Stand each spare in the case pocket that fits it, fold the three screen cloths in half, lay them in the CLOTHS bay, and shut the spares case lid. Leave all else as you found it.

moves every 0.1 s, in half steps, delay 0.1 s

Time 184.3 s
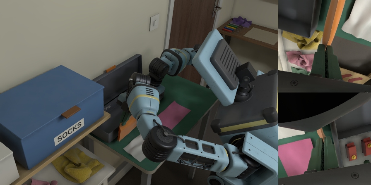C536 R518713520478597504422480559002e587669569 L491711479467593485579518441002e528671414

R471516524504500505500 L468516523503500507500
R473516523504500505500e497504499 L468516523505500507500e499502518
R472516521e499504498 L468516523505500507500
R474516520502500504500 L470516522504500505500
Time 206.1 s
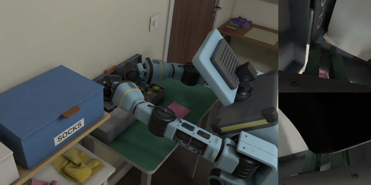C536 R487730542474596506422476558015e577684551 L459727504463592489578524442015e534684456

R504480498503500501500 L503488497501500502500
R502484499 L503492497501500502500
L501496497
R500498500
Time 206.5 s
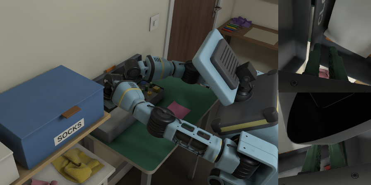C536 R488726542474596507422475557015e577683551 L460726504462592489578526443015e533682453

hold
hold
R508490494 L507490495
R517478488e511480526 L518478490
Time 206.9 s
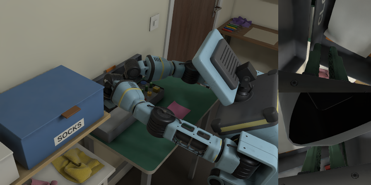C536 R489725541474596507422475558015e578682552 L461724503462592489578526442015e532682452

R526464484e513470529 L526466484499500498500e489470459
R533462481497500499503e514470531 L533464481498500496503
R544464481496500495500 L539464480498500496500
R555474480497500493507 L551474482498500495504
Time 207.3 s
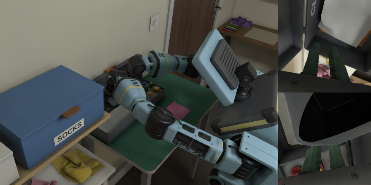C536 R495718537475597506422476558018e581676560 L467717500463592488578524442018e530676443

R571486482497500493500 L568486481499500492500
R584496483496500491504 L583494479499500487504
R593498483495502489500e533486560 L589500478498500486500e495486450
R593500483497502488504e533484551 L590502482499502487504
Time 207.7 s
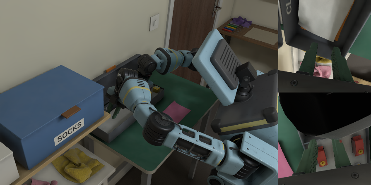C536 R512716533480598504421482559026e587673572 L484715496469594488579518442026e528672432

R592504490496500486500 L589504485499502487500
R587506499494500487500 L587506494498500486500
R581512515495500489500 L581512510500500485500
R576518530498500490500 L577518527504500483500
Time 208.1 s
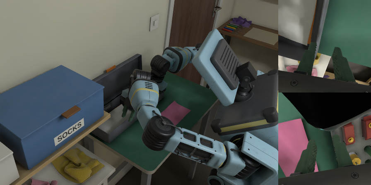C536 R533718534489599501420491559030e595673583 L504717496479597488580510441030e528672427

R572524545498500490500e544510555 L574524544506500484500
R568526555498500490500e552512558 L570526554506500484500
R565526559498500490500e555514556 L568528560506502484500
R566528561498500490500 L568528560506502484500
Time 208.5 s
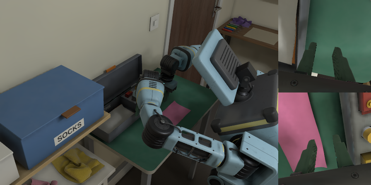C536 R548723545495600500420496560030e606675596 L519723507490599492580504440030e528675434

R565528559498500490500 L565526559507500486500e507514545
R564526557500500491500 L564528557507500486500e508514542
R553526546499500494500 L552530545505500487500
R536530532499500494500 L535530530504500489500
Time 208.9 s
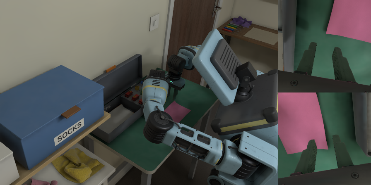C536 R560729556500600498420501560030e618680606 L532729518500600496580498441030e529679443

R519530518498500495500 L518530516
R508530508498500496500 L508530508503500497500
R503526503 L504526505500500496500
R503520503 L503518503
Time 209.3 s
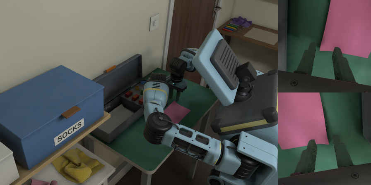C536 R562735558503600498420503560030e621684608 L534734520503600497580496441030e529683445

L503510501
R500504500499500498500
hold
R500500500
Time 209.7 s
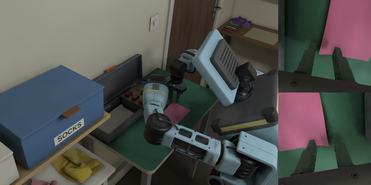C536 R562736558504600497420504560030e621684608 L534735520503600497580496441030e529684445

L500502500
R500504500 L500504500
R501510497 L499508498
R501514497 L499514498
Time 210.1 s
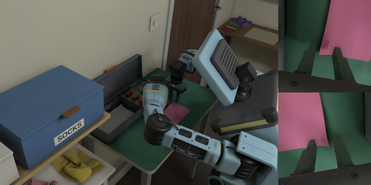C536 R562737558504600497420504560030e621685608 L534736520503600497580496441030e529685445

R501514497 L500516500
R500514500 L500514500
R500512500 L500512500
R500510500 L500510500
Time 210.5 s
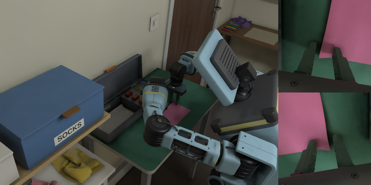C536 R563740558503600498420504560030e620686608 L534740520503600497580496441030e529686445

R500508500 L500508500
hold
R500500500500500500497 L500502500500500500497
R502500499
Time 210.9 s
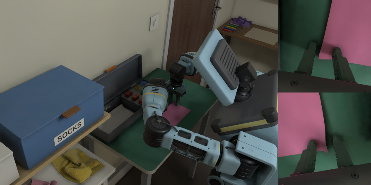C536 R563741558504600498420504560028e620687608 L534740520503600497580496441027e529687445

R503500497500500500495 L502502499502500499496
L503502497
R503500497501500502496 L503502497500500500494
L504502498
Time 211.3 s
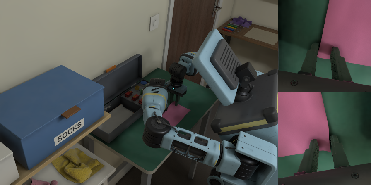C536 R563741557503600498420504560019e621687608 L534740519503600498580496441018e528687444

R504502498500500500495e503494501 L504502498501500502496
R504502498 L505502498e499492494
R504500498500500500496 L505502496500500500496
R504502498 L505502496
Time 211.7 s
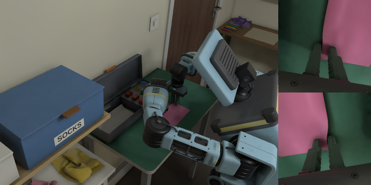C536 R564741557503600498420503560010e621685608 L535740519502600498580497441010e528686443

R504502498500500500497 L503504497500500500497
R505502496 L503502497
R505502496500500500497 L503502497500500500497
L503502497
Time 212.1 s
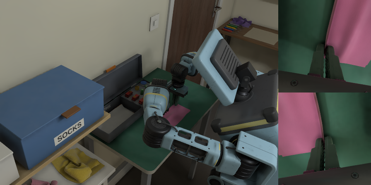C536 R564741556502600498420503560002e621685608 L536740518502600498580497441002e528686443

R504502498 L503502497
R505502498 L503502497
L503502497
R504502498500500500504 L503502497500500500504
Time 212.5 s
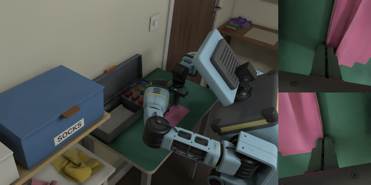C536 R565741556502600498420503560002e621685608 L536740518502600499580498441002e528686442

hold
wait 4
R500498500 L500498500
R500492500 L500494500
R500486500 L500488500
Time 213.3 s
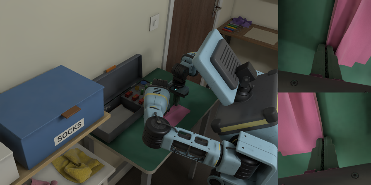C536 R565740556502600498420503560002e622685608 L536740518502600499580497441002e528686442

R502482499503500501500 L501482497
R500476500 L499476498501500502500
R500472500 L500470500
R500464500501500502500 L500464500501500502500
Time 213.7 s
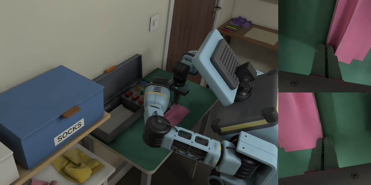C536 R565736556502600499420502560002e622683608 L536735518501600499580498441002e528683442

R500458500 L500460500
R501456502 L499456498501500502500
R499456503 L499456498
R498458501503500501500e499490498 L498458496e505472498
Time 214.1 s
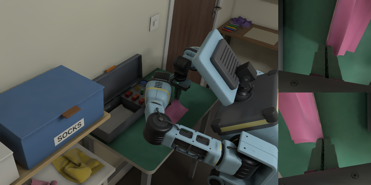C536 R565727556501600499420501560002e622679608 L536726518500600500580500440002e529679442

R497458499e499474494 L497458497501500502500
R494460496503500501500 L493458494500500504500
R490458493502500504500 L490458491500500504500
R485462491502500504500 L484462489498500505500
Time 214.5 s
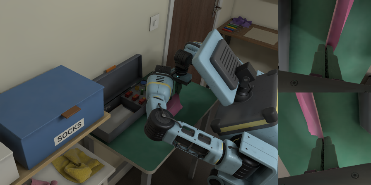C536 R564718555499600500420499560002e621674606 L536717517499600500580501440002e530673441

R483462490502500504500 L483462490498500505500
R485468491502500504500 L484468489498500505500
R490476493 L488476492500500504500
R494488496 L492486497
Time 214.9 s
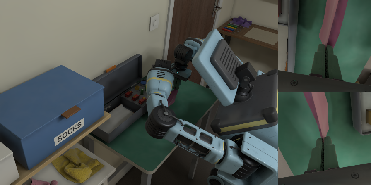C536 R561710553496600501420497560002e618671603 L532710515495600499580503440002e531670440

R497496499
hold
hold
hold
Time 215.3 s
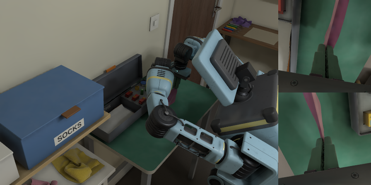C536 R560709553496600501420497560002e618671603 L532709514495600499580504440002e531670440

hold
hold
hold
hold
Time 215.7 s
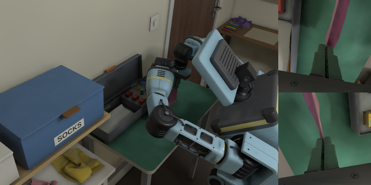C536 R560709553496600501420497560002e618671603 L532709514495600499580504440002e531670440

L499500498
hold
hold
hold
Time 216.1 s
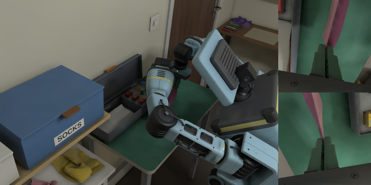C536 R560709553496600501420497560002e618671603 L532709514495600500580504440002e531670439

hold
hold
hold
hold
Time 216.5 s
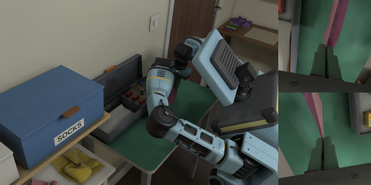C536 R560709553496600501420497560002e618671603 L532709514495600500580504440002e531670439

hold
hold
hold
hold
hold
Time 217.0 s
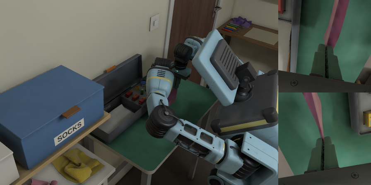C536 R560709553496600501420497560002e618671603 L532709514495600500580504441002e531670439

hold
R503500501 L502500499
R512502493 L511502491
R523502483502500499500 L524502481501500497500
R536502473501500497500e507490501 L535502471
R544502470e509488500 L542504466502500495500
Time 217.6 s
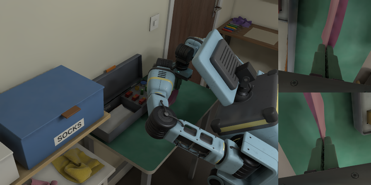C536 R565710549497600501420497560002e619670603 L536709511496600500580504441002e530670436

R544504470498500496500e507492501 L543506468
R538506472 L539506470500500496500
R535506476 L534506474498500496500
R532508479499500498500 L531508476
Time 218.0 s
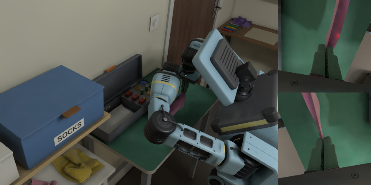C536 R572711544498600501420498560002e620669603 L544710505498600501580502441002e529670431

R531508480 L529508476e499496483
R531508480498500496500 L529508476e501494487
R527506482 L525506478497500499500e500496491
R520504487 L519506483
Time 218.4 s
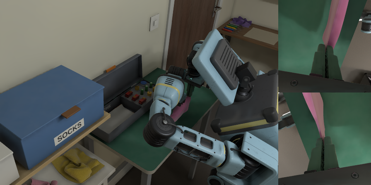C536 R579712539499600500420500560002e620669603 L551712500499600501581501441002e529670428

R508506494 L508508492
R499510503 L498510501
R491516508503500501500 L492514506500500500500
R488520512 L486520508501500502500
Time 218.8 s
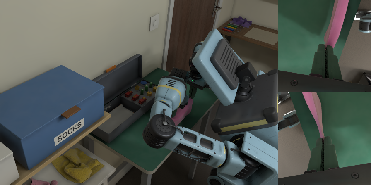C536 R580714538499600500420500560002e620670604 L551713500499600500581501441002e528671428

R482520514503500501500 L481522513502500504500
R479520518501500502500 L479520516
R476522519502500504500 L475520518502502504500
R474522520e502508504 L473522518
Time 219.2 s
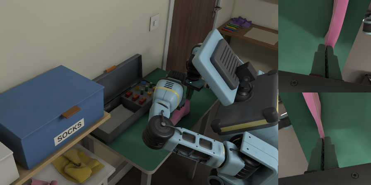C536 R575719542497600501420497560002e620673605 L547718504498600502580503441002e528674429

R476522519503500501500 L475524518501500502500
R478522519 L477524517
R478526519 L479526516501500502500
R477528517 L478526514
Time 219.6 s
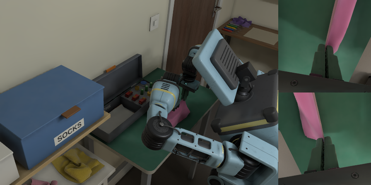C536 R571723545497600502420496560002e619675605 L542723507497600502580504441002e527677431

R479528516 L478528514
R479526516 L479528516
R479526518 L479526516e500508511
R479528518501500502500 L479526516
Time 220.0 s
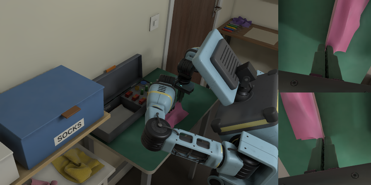C536 R566729548497600502420496560002e618679605 L538728510497600503580504441002e527680433

R479528516 L480526513
R480528515 L478528514501500502500
R479526516 L478528514
R480526515 L480526515
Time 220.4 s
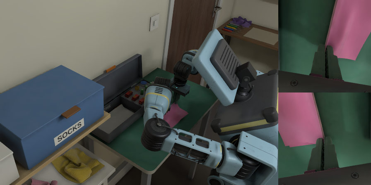C536 R562735552496600502420495560002e617682606 L533734513496600503580505441002e527683436

R484522514 L483522512
R489516509e497504499 L490518507
R493512505e500498500 L493512505500500500500
R497508503499500498500 L495510502
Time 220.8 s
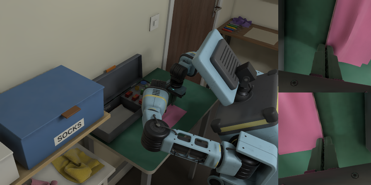C536 R559739554496600502420495560002e617684606 L530738516496600503580505441002e527685438

hold
R498502501
hold
hold
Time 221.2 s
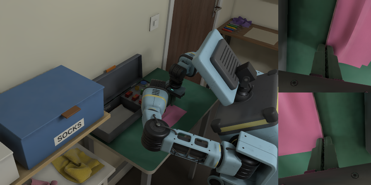C536 R558740554497600502420496560002e617684606 L529738516496600503580506441002e527685438

L502508495497500497510
L504510494496500495506
L502508495
L503502497498500496505
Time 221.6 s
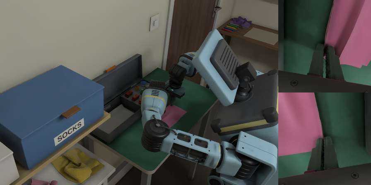C536 R558740554497600502420496560002e617684606 L530739515498600502580503441006e527686438

L505500496497502497500
L505502496497502499506
hold
L503500497500500500505
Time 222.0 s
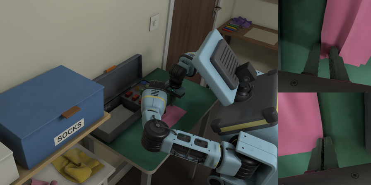C536 R558740554497600502420496560002e617684606 L531740515499600500580501440022e527686438

L504500498
L504500498499500498505
L504502498
L503502497500500500504
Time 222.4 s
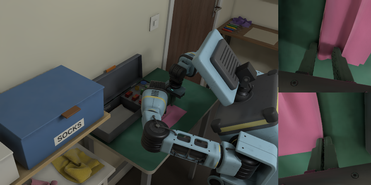C536 R558740554497600502420496560002e617684606 L531740514500600500580500440027e527686438

L503502497
hold
L502502499
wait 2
L500496500
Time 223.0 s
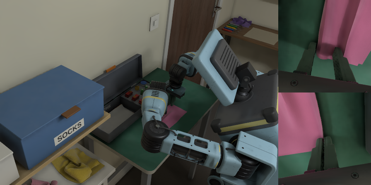C536 R558740554497600502420496560002e617684606 L532740514499600500580501440031e527686437

L501490502499498498500
L501486502498498496500
L500482504498500496500
L499482507498500496500
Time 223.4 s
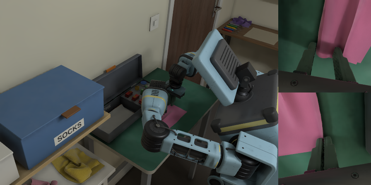C536 R558740554497600502420496560002e617684606 L532738514501600499580499441031e527685438

L502486510
L504490514e506486513
L504492518
L504494518
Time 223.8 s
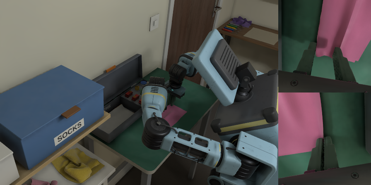C536 R558740554497600502420496560002e617684606 L532735517502600499580497440031e528683441

L505498515
hold
hold
hold
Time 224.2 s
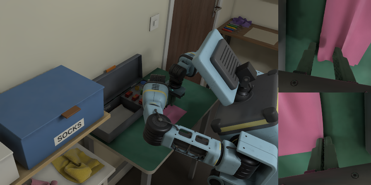C536 R558740554497600502420496560002e617684606 L533734519502600499580497441031e529683443

L499504503
L498508505
L498512505
L498512505
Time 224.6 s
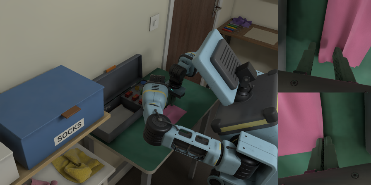C536 R558740554497600502420496560002e617684606 L533736520502600498580497441031e529684444

L498512505
L498512505
L499512503
L500512500
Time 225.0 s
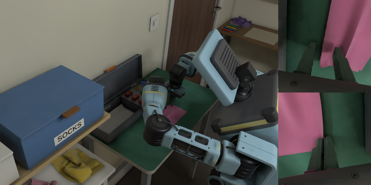C536 R558740554497600502420496560002e617684606 L532738521502600498580497441031e529686445

L499508498
L499506498
L500504500
L500504500
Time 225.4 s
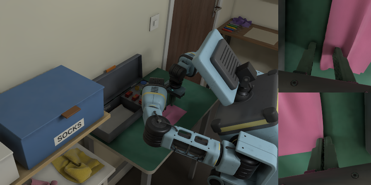C536 R558740554497600502420496560002e617684606 L532740521502600499580497441031e529686445

hold
hold
L502500499500500500497
L504502498500500500494
hold
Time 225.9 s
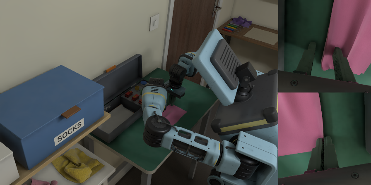C536 R558740554497600502420496560002e617684606 L532740520502600499580497441025e529687444

L504500498500500500496
hold
L503502497500500500496
L503502497
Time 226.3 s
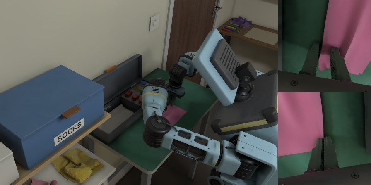C536 R558740554497600502420496560002e617684606 L533740520502600499580497441017e528687444

L503500497500500500495
L504500498
L504502498500500500497
L504502498
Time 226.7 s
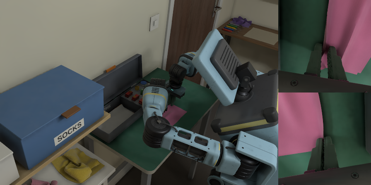C536 R558740554497600502420496560002e617684606 L534740520502600499580497441009e528687444

L505500496500500500497
L505500496
L503500497
L504500498
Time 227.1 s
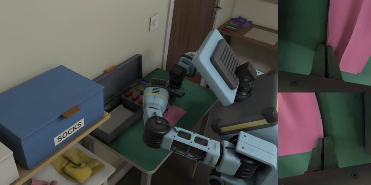C536 R558740554497600502420496560002e617684606 L535740519502600499580498441002e528687443

L504500498499500498497
L503500497
L501502497500500500500
L502500499500500500504
